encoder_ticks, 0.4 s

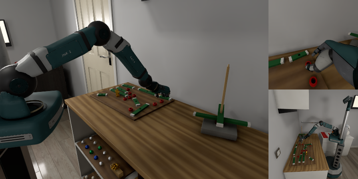R joints -29 61 81 -13 52, 687 391 885, 11 61 -79, 98 -18 0, 24, tips 15 20 124, 16 73 125, 6 43 74. Torso joints 678. Base. Camera 364 -595 1322, 13 93 -35, 99 -16 -4
1716,2737,2972,1904,2645,24,15,20,124,16,73,125,6,43,74,678,0,0,2048

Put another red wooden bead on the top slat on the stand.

1709,2795,2924,1895,2644,24,15,20,124,16,73,125,6,43,74,678,0,0,2048
